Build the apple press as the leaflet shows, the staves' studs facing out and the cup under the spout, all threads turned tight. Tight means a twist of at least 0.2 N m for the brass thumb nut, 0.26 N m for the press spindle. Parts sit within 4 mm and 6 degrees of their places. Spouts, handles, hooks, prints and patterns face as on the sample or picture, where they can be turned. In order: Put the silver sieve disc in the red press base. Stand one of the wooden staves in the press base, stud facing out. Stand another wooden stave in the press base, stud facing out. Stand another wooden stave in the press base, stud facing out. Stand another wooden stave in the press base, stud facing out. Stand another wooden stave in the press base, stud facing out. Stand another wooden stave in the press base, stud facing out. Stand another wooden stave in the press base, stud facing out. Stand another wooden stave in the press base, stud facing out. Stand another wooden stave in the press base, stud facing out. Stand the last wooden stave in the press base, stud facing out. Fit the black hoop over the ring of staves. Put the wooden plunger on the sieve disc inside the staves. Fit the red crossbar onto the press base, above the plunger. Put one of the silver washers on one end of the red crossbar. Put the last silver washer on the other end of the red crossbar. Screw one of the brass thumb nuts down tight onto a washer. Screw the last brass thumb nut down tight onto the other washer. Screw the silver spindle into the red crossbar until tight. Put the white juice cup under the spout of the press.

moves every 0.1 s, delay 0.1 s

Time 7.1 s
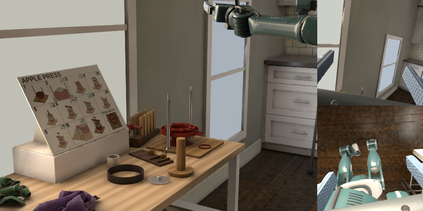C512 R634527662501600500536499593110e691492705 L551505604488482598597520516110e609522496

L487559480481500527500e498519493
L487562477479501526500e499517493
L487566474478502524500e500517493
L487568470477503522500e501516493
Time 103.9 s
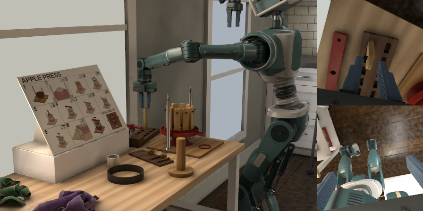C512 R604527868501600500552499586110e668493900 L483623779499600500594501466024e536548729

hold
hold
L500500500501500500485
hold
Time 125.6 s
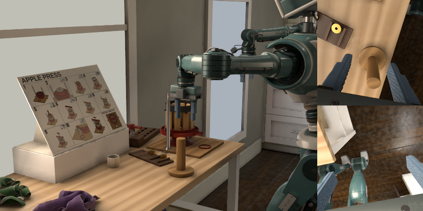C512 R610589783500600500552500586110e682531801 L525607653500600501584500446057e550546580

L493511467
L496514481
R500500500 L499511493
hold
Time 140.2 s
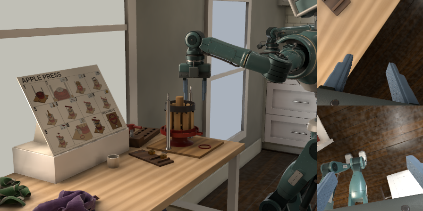C512 R657589846500600500562500578110e732531856 L535584646501600500598499480054e603552625

B504467491
B503469491
B503472492
B502475493
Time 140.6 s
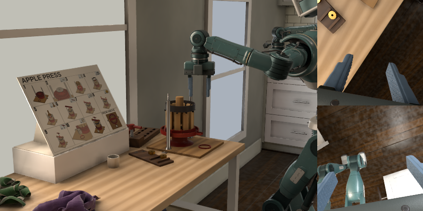C512 R667589858500600500564500577110e743531865 L541584661501600500597499477054e608552638

B502478494
B502481495
B502484496
B501487497
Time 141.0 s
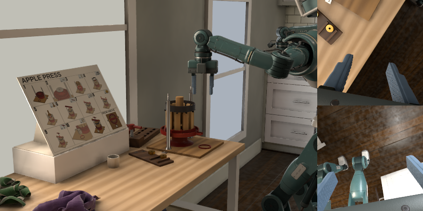C512 R674589865500600500566500575110e749531871 L544584671501600500597499476054e611552646

B501491497
B501495498
B502499499
B508501498
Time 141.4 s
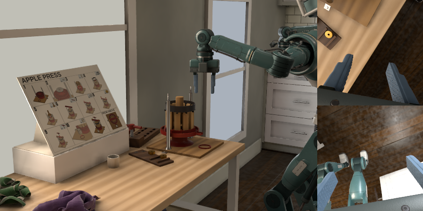C512 R677589868500600500566500575110e751531873 L546584675501600500597499475054e612552649

B518503495
B530504491
B541506488
B550507486
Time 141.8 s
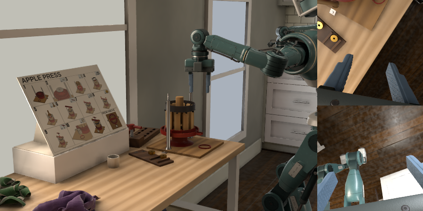C512 R672589873500600500567500574110e745531878 L537584682501600500596499474054e600552657

B558508484
B563509482
B567509481
B569510481
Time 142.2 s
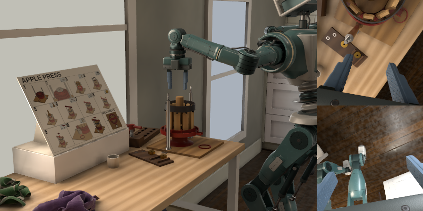C512 R659589886500600500570500571110e734531887 L517584701501600500595499470054e581552671

B568509481
B566509481
B562508482
B556508484
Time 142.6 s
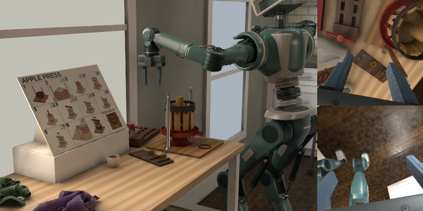C512 R641589906500600500575500566110e714531904 L487584730501600500593499464054e547552699

B548507486
B539506488
B529504491
B518503495
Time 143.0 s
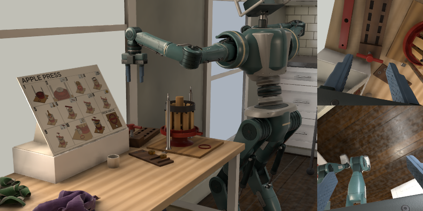C512 R631589918500600500577500564110e706531911 L472584748501600500592499460054e533552712

hold
hold
hold
hold
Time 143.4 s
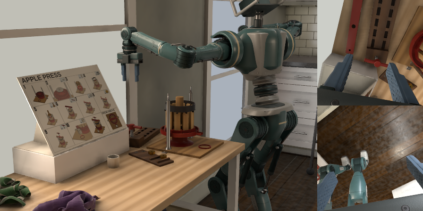C512 R629589921500600500578500563110e704531914 L468584752501600500591499460054e529552715

hold
hold
hold
L497511502
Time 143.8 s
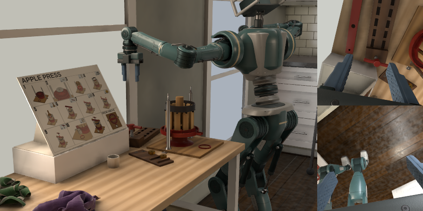C512 R629589921500600500578500563110e704531913 L468584752501600500591499460054e529552715

L493524505
L489537507
L487544509
L486548509
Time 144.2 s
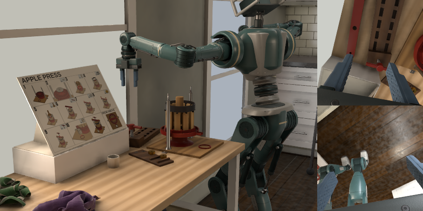C512 R629589921500600500578500563110e704531913 L465595754501600500591499460054e527551716

L486549510
L485550510
L485550510
L486548509501499501500
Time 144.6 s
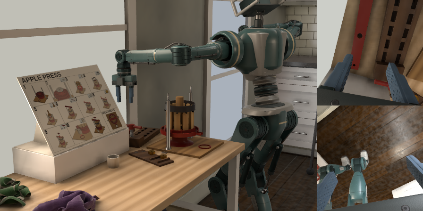C512 R629589921500600500578500563110e704531913 L459613757501600499591499459054e523550720

L487545508
L490537506
L494526504
L498514502
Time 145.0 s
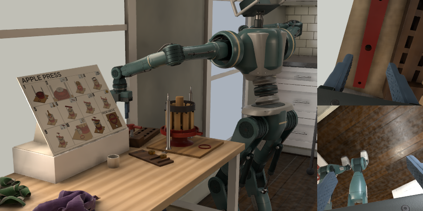C512 R629589921500600500578500563110e704531913 L454633761500600500592500460054e516551729

hold
L500500500
hold
L500502500
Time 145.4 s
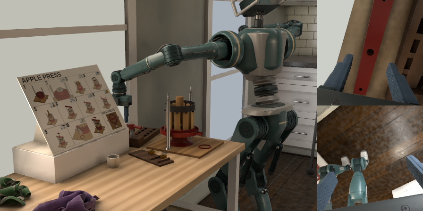C512 R629589921500600500578500563110e704531913 L453635761500600500592500460054e515552729

L500512499
L500524498
L500531498
L500532499501501500500
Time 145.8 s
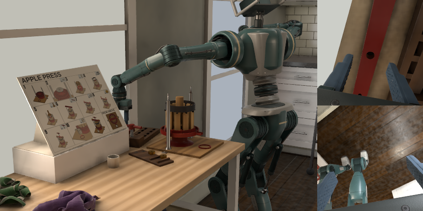C512 R629589921500600500578500563110e704531913 L453643760500600500592500460054e513553732

L501528500
L501522499
L500512500
hold
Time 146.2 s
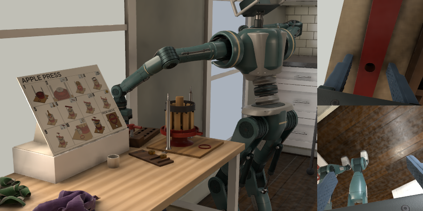C512 R629589921500600500578500563110e704531913 L453652760500600501591500459054e511555736

hold
L500499500500500500460
L500500500500500500460
L500500500500500500460
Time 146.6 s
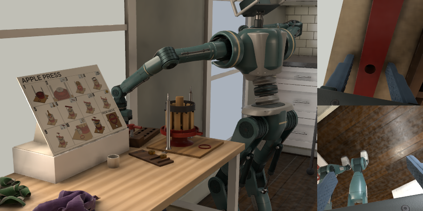C512 R629589921500600500578500563110e704531913 L453652760500600501591501459042e511555736

L500500500500500500460
L500500500500500500467
hold
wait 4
L501487502
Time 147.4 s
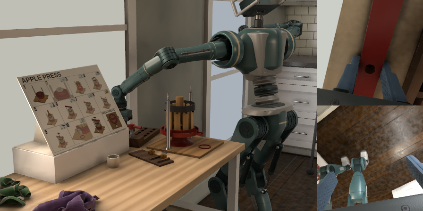C512 R629589921500600500578500563110e704531913 L453652760500600501591500459033e511555736

L504474506500499500500
L513467518500498500500
L524467530500498500500
L530469538500497500500
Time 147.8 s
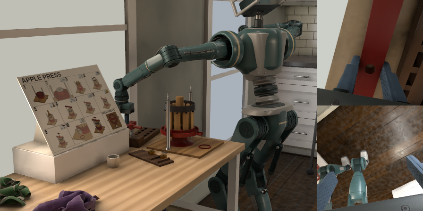C512 R629589921500600500578500563110e704531913 L459641767500600501592500461033e515552730

L530470538500497500500
L531471539500497499500
L531471539500497499500
L531471540500497500500
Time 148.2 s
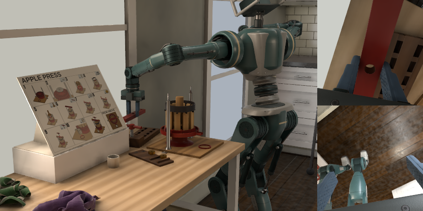C512 R629589921500600500578500563110e704531913 L471630783500600500594500465033e516551728

L531471540500497500500
L531471539500497500500
L530471539501497500500
L530472539501497500500
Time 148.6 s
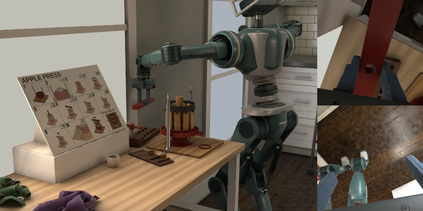C512 R629589921500600500578500563110e704531913 L482619798499600500595501469033e514551730

L531472539500497499500
L531471540500497500500
Re500500500 L530471539500497500500e485494529
L530471539500497500500e485491533
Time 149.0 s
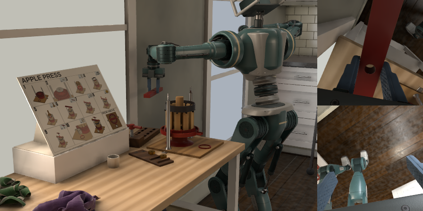C512 R629589921500600500578500563110e704531913 L495608815499600501596501474033e509551739

L530471538500497500500e486491536
L531473538500498500500e487492539
L531472539500497500500e489488542
L530472539500497500500
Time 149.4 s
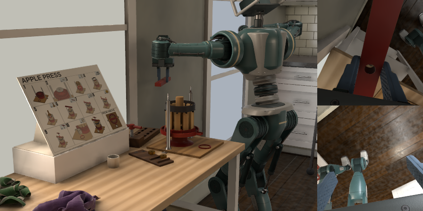C512 R629589921500600500578500563110e704530913 L509595833499600500598501478033e502546758

L528473537500497500500
L523477530
L516484521501499500500
L509491510501499500500
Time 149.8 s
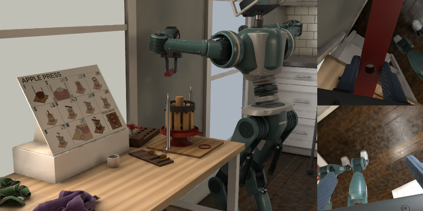C512 R629589921500600500578500563110e704531913 L518586846499600500598501481033e500541774

hold
hold
hold
B497499499
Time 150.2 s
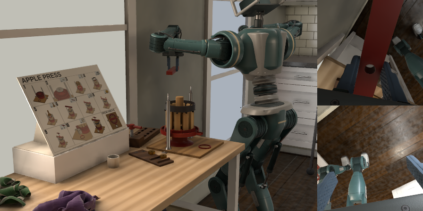C512 R629589921500600500578500563110e704531913 L519585846499600501598501482033e500541774

B489497497
B477493495
L502498499 B465490492
B455487489
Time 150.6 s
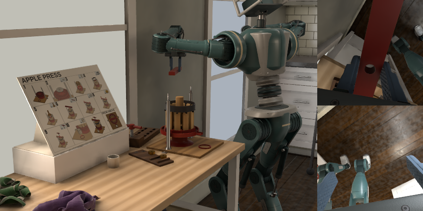C512 R635589917500600500578500562110e708531910 L524585844500600501598500481033e504541773

B446485486
B440483485
B436482484
B435482484
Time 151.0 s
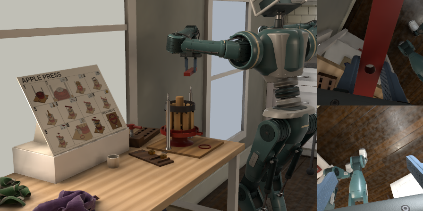C512 R663589901500600500581500559110e737531889 L549585833499600501597501476033e526541762

B436482484
B441483485
B447485486
B454487488
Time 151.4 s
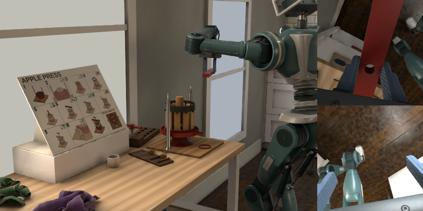C512 R689589884500600500584500555110e762531869 L572585821499600501596501472033e546541751

B464490491
B476493494
B488497497
B496500499
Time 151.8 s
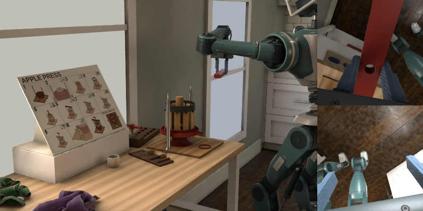C512 R700589876500600500585500553110e773531860 L582585815499600501595501470033e554541746

B498504499
B495507498
B491511497
B488514496
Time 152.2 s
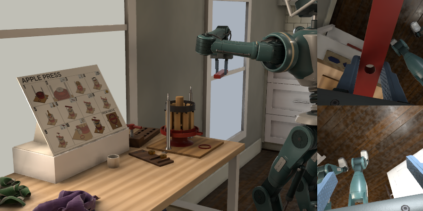C512 R699589873500600500585500553110e772531856 L581585813500600501595501470033e553541744

B485517494
B483520493
B481523492
B478526492
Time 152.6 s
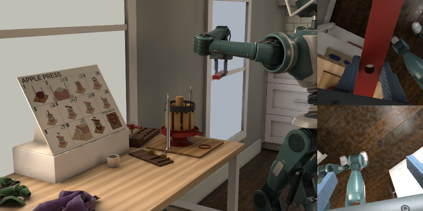C512 R698589865500600500586500551110e771531848 L579585807499600501595501468033e551541739

B476529491
B474532490
B473534489
B471536489
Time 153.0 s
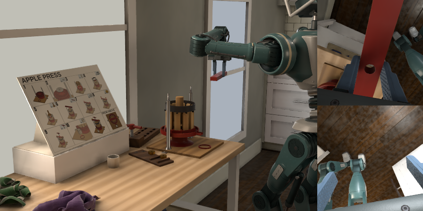C512 R696589849500600500587500549110e769531832 L575585794499600501594501466033e545541728

B470537488
B468539488
B468539487
B467541487
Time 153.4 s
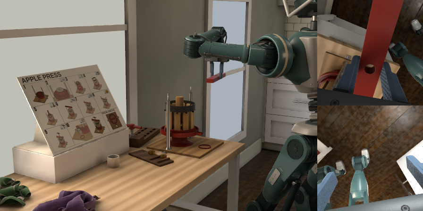C512 R692589827500600500589500546110e764531804 L569585777500600501592501462033e536541710

B467541487
B466542487
B466542487
B466541487
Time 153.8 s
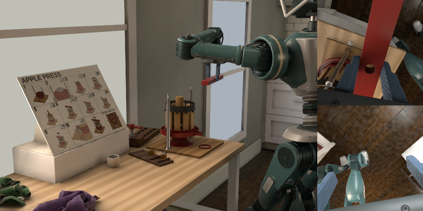C512 R688589808500600500590500543110e760531786 L564585762500600501591501459033e529541699

B468540487
B468539487
B469538488
B470536489
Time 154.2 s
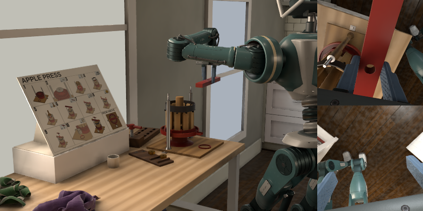C512 R682589785500600500592500539110e752531757 L556585745500600501589501455033e518541681

B472536489
B474533489
B475531490
B477527491
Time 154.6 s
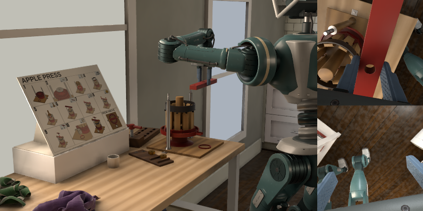C512 R677589768500600500593500536110e746531738 L550585732500600501588501452033e509541669

B479525492
B482522493
B484519494
B487516495
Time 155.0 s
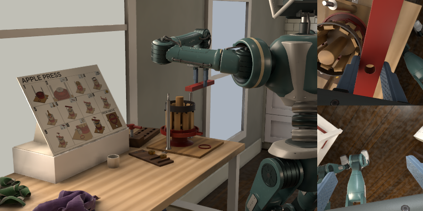C512 R674589758500600500594500534110e742531728 L546585724500600501587501451033e505541663

B490513496
B493509497
B495505498
hold
